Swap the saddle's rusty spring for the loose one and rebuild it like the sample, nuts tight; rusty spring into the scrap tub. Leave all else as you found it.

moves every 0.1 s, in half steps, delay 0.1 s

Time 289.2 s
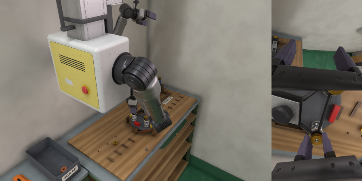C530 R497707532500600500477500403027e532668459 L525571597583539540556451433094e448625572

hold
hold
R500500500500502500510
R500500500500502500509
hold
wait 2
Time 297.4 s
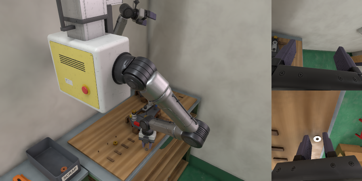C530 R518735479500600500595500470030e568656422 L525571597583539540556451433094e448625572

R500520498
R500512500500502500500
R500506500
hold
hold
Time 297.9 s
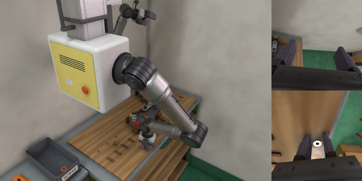C530 R518739478500600500595500469030e567657423 L525571597583539540556451433094e448625572

R500500500500500500482
hold
hold
hold
hold
hold
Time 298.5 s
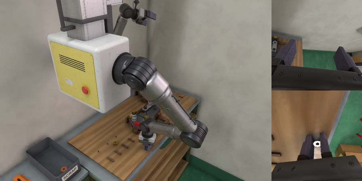C530 R518739479500600500595500469018e567657423 L525571597583539540556451433094e448625572

hold
R500500500500500500492
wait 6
R500488500
R500472500
R501448504
R503426509500502500500
R505406517500506500500
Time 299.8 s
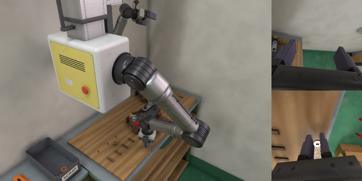C530 R518731479500600500595500469017e568656422 L525571597583539540556451433094e448625572

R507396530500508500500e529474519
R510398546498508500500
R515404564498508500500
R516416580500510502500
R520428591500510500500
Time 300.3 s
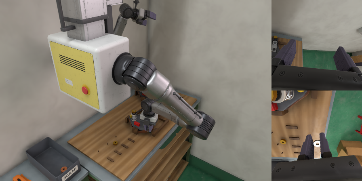C530 R520706490500600500593500462017e574650428 L525571597583539540556451433094e448625572

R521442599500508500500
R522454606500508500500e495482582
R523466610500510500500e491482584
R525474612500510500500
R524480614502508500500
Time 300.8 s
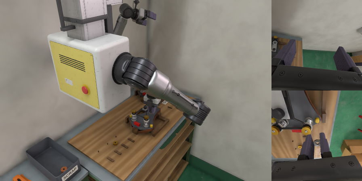C530 R526694516500600499589500455017e574646448 L525571597583539540556451433094e448625572

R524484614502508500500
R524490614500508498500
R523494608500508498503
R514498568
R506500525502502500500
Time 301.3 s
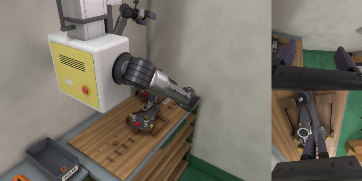C530 R532690545500600499586500448009e567642469 L525571597583539540556451433094e448625572

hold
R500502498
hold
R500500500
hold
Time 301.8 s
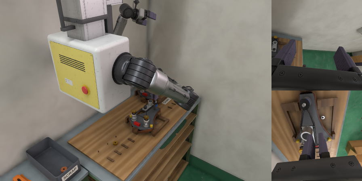C530 R532690546500600500586500448012e566642471 L525571597583539540556451433094e448625572

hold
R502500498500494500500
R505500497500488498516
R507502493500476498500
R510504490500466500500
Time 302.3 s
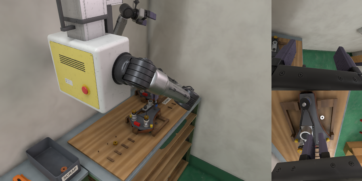C530 R533690545500600500588500453012e566641471 L525571597583539540556451433094e448625572

R513508484500462500500
R515514482500460500500
R517520483500460500500
R520524481500460500500
R520526481500462500500
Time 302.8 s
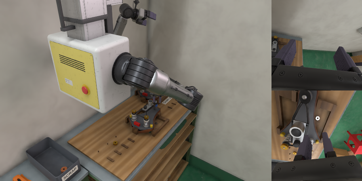C530 R536694541500600500599500486028e570640468 L525571597583539540556451433094e448625572

R518530481500460500500
R517534483500460500500
R515538482500460500500
R513540484500462500500
R510540488500462500500
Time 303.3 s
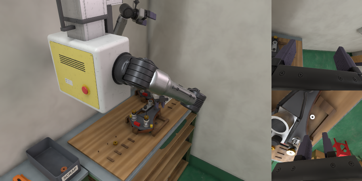C530 R540701537500600500598500518028e573640463 L525571597583539540556451433094e448625572

R507542493500462500500
R503542496500460500500
R500542498500460500500e494500509
R500540500500460500500
R502538500500460500500
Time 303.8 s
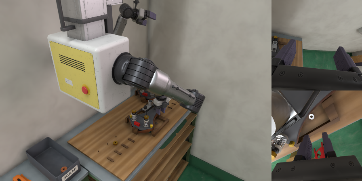C530 R542713535500600500584500554028e572641463 L525571597583539540556451433094e448625572

R500538500500460500500
R498538500500462500500
R500534500500462500500
R500530500500462500500
R500528500500460500500
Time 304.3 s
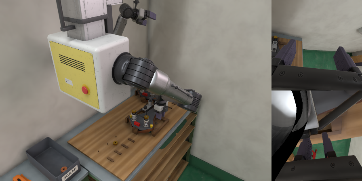C530 R542723535500600500560500580028e569642466 L525571597583539540556451433094e448625572

R500524500500460500500
R500518500500462498500
R502512500500470498500
R500508502502478500500
hold
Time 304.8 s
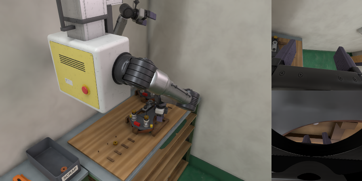C530 R542728535500600500532500595028e567643468 L525571597583539540556451433094e448625572

R500502498500496500500
hold
R500500500
hold
R499502504500504500500
R499506506500506500500
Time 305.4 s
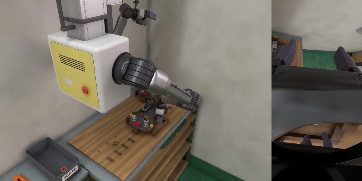C530 R542728535500600500529500596028e567643468 L525571597583539540556451433094e448625572

R497510506500508500500
R495512503500510500500
R498512502500512500500
R498512502500512500500
R498510502500510500500
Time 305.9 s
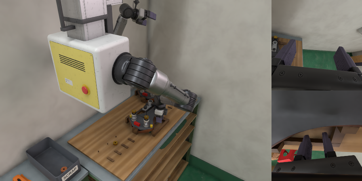C530 R542731536500600500538500593028e565644469 L525571597583539540556451433094e448625572

R496512501500508500500
R498512500500506500500
R498512500500504500500
R498512500500504500500
R498512502
